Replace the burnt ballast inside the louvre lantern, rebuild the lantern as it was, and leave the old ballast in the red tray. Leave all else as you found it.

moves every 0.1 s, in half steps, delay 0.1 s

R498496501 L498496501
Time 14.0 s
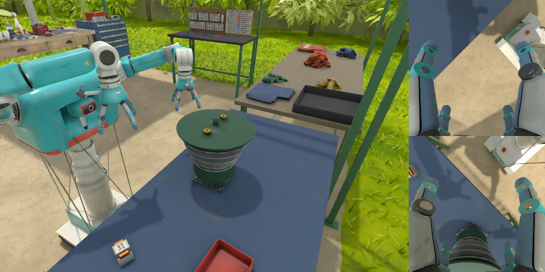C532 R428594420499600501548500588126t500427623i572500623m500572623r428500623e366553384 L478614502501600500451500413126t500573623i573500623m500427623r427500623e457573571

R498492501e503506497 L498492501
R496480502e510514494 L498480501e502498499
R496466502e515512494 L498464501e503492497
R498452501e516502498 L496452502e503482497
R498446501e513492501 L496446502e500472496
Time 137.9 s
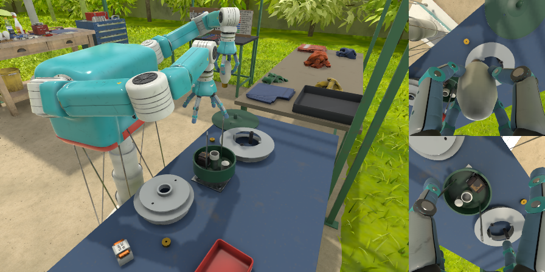C532 R499596442500600501550499586126t500428624i589500614m500572624r410500614e468553376 L524576507500600500535500594045t500529622i529500622m500471622r471500622e497537573

R498500501t500504500m500496500 Lt501471485i456499469m507543469r535498480
R498510501t500512500m500488500r499500499 Lt501471485i456499469m507543469r535498480
R496524499t500512500 Lt501471485i456499469m508543469r535498480
R496534499497500499500t500510499m500490499 Lt501471485i456499469m508543469r535498480
R498540501497500497500t500506499m500490499 Lt501471485i456499469m508543469r535498480
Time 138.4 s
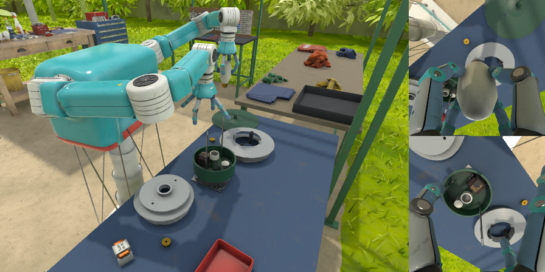C532 R499599442500600501550499586111t500438624i596500609m500562624r404500609e469554376 L524576507500600500535500594045t500529622i529500622m500471622r471500622e497537573

R497548503496500495500t500505500m500489500e502520499 Lt501471485i456499469m508543469r535498480
R496554501496500493500t500505500m500488500e499520498 Lt501471485i456499469m508543469r535498480
R498556501496500493500t500506500m500489500 Lt501471485i456499469m508543469r535498480
R498558501496500493500t500507500m500495500 Lt501471485i456499469m508543469r535498480
R498554501497500492500t500508500m500496500 Lt501471485i456499469m508543469r535498480
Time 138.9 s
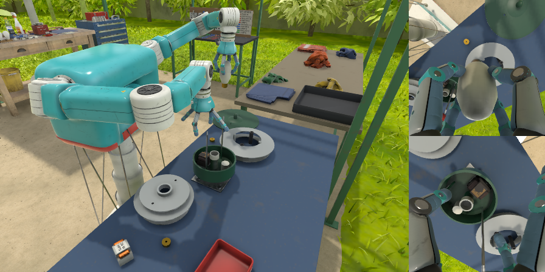C532 R499614442505600497550500586086t500448623i596500609m500547623r404500608e469560376 L523577507500600500535500594045t500529622i529500622m500471622r471500622e497538573

R498552501498500494500t500504500m500499500 Lt501471485i456499469m508543469r535498480
R498544501497500497500t500508500i499500501m500481497r502500502 Lt501471485i456499469m508543469r535498480
R498536501t500499500i500500499m500499500r501500500 Lt501471485i456499469m508543469r535498480
R498532501499500498500t500508499i499500500m500492499 Lt501471485i456499469m508543469r535498480
R498528501t500501500i501500499m500508501r500500499 Lt501471485i456499469m508543469r534498480
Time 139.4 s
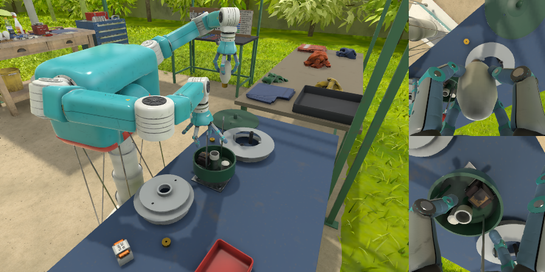C532 R499627442509599494550500586065t500457623i596500609m500535622r404500609e469568377 L524576507500600500535500594045t500529622i529500622m500471622r471500622e497538573

R498526501i502500498r497500497 Lt501471485i456499469m508543469r534498480
R498524501i502500498r497500497 Lt501471485i456499469m508543469r534498480
R498524501i503500497 Lt501471485i455499469m508543469r534498480
R497526499t500499500i502500498m500501500 Lt501471485i455499469m508543469r534498480
R499526498 Lt501471485i456499469m508543469r534498480
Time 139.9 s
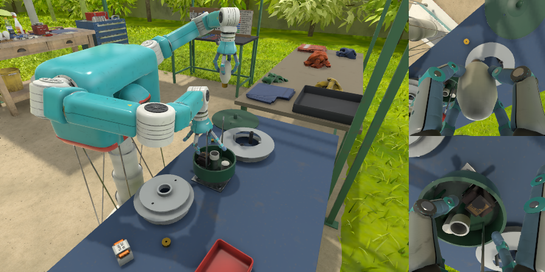C532 R499635442509599495550500586071t500458623i593500611m500542623r407500612e469572377 L524577507500600500535500594045t500529622i529500622m500471622r471500622e497538573

R500524500 Lt501471485i456499470m508543469r534498480
R498524501i502500498 Lt501471485i456499470m508543469r534498480
R498526501 Lt501471485i456499469m508543469r534498480
R498524501 Lt501471485i456499469m508543469r534498480
R498518501i502500498 Lt501471485i456499470m508543469r534498481
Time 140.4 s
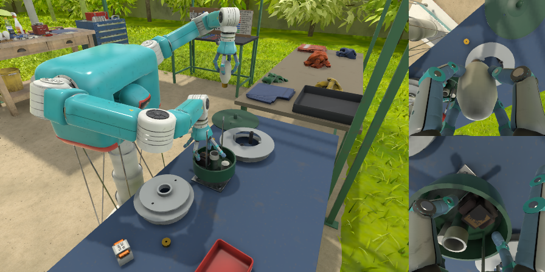C532 R499643442509599495550500586072t500457623i592500612m500543623r408500612e469577378 L523576507500600500535500594045t500529622i529500622m500471622r471500622e497538573

R498510501 Lt501471485i456499470m508543469r534498481
Ri502500498 Lt501471485i456499469m508543469r534498480
Ri502500498r496500496 Lt501471485i456499469m508543469r534498480
Rr495500496 Lt501471485i456499470m508543469r534498481
Rt500504500i506500495m500496500r496500496 Lt501471485i456499470m508543469r534498481
Rt500512500m500488500r497500497 Lt501471485i456499470m508543469r534498481
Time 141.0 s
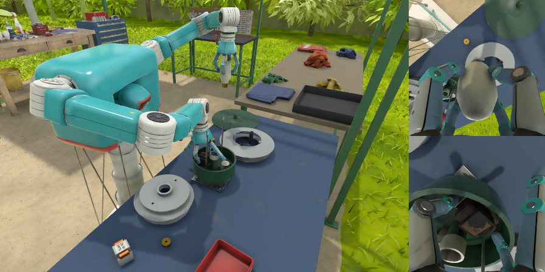C532 R499646442509599495550500586072t500458623i590500614m500543623r406500611e468579378 L524576507500600500535500594045t500529622i529500623m500471622r471500622e497538573

Rt500512500m500488500 Lt501471485i456499469m508543469r534498480
Rt500511500m500488500 Lt501471485i456499469m508543469r534498480
Rt500511497i499500500m500483495r498500498 Lt501471485i456499470m508543469r534498481
Rt500526487i497500502m500462479r500500499 Lt501471485i456499470m508543469r534498481
Rt500539473i495500504m500449457r502500502 Lt501471485i456499470m508543469r534498481
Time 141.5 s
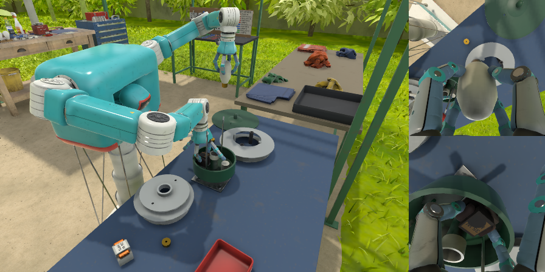C532 R499646442509599495550500586049t500470623i595500610m500532623r407500612e468579378 L524577507500600500535500594045t500529622i529500623m500471622r471500622e497538573

Rt500540470i495500504m500448452r504500503 Lt501471485i456499470m508543469r534498481
Rt500541470i495500504m500447451r505500504 Lt501471485i456499470m508543469r534498481
Rt500540470i495500504r505500504 Lt501471485i456499470m508543469r534498481
R498494501i494500504r505500503 Lt501471485i456499470m508543469r534498481
R498486501t500539471i494500504 Lt501471485i456499470m508543469r534498481
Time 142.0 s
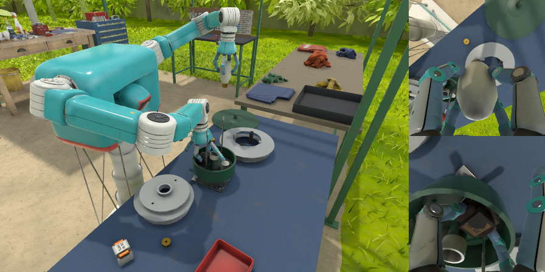C532 R499646442510599495550500586046t500472622i588500615m500532623r410500614e468579378 L524577507500600500535500594045t500529622i529500623m500471622r471500622e497538573

R499476503i494500504r504500503e503482501 Lt501471485i456499470m508543469r534498481
R499464503i494500503r506500503 Lt501471485i456499470m508543469r534498481
R498454501 Lt501471485i456499470m508543469r534498481
R498440501i496500502r503500502 Lt501471485i456499470m508543469r534498481
R498426501i496500502r505500502 Lt501471485i456499470m508543469r534498481
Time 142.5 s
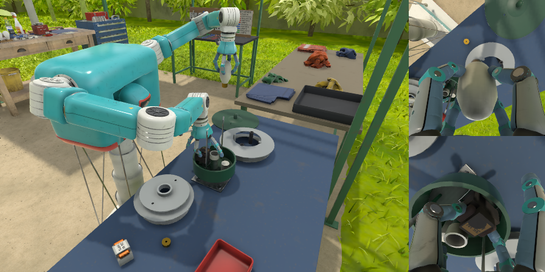C532 R499639442509599495550500586046t500472622i579500620m500532623r419500619e469575377 L524577507500600500535500594045t500529622i529500623m500471622r471500622e497537573

R496414501 Lt501471485i456499469m508543469r534498481
R498404501r503500501 Lt501471485i456499470m508543469r534498481
R498394501r502500501 Lt501471485i456499470m508543469r534498481
R498388501 Lt501471485i456499470m508543469r534498481
R496388501e497438505 Lt501471485i456499470m508543469r534498481
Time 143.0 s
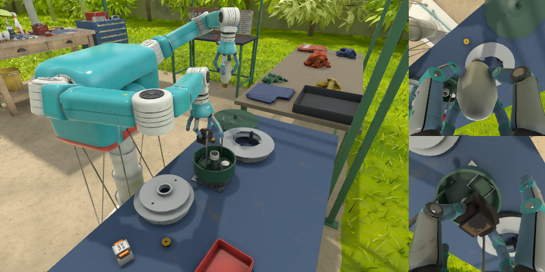C532 R499615442509599495550500586046t500472622i576500622m500532623r423500621e469562376 L524577507500600500535500594045t500529622i529500623m500471622r471500622e497537573

R498392501e493434504 Lt501471485i456499470m508543469r534498481
R497402499 Lt501471485i456499470m508543469r534498481
R498416494 Lt501471485i456499470m508543469r534498481
R503434476 Lt501471485i456499470m508543469r534498481
R506456454 Lt501471485i456499470m508543469r534498481
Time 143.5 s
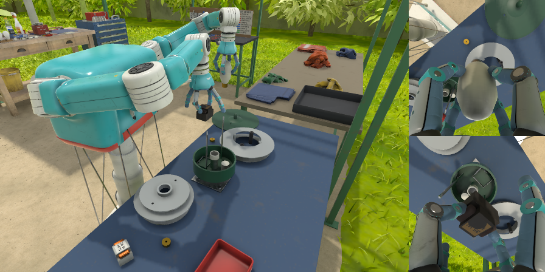C532 R499590441509599494550500587046t500472622i576500622m500532623r424500622e467547377 L524577507500600500535500594045t500529622i529500623m500471622r471500622e497538573

R510476429 Lt501471485i456499470m508543469r534498481
R512488410501500502500 Lt501471485i456499470m508543469r534498481
R513494399501502502500 Lt501471485i456499470m508543469r534498481
R514494394501502502500 Lt501471485i456499470m508543469r534498481
R514494394501502502500 Lt501471485i456499470m508543469r534498481
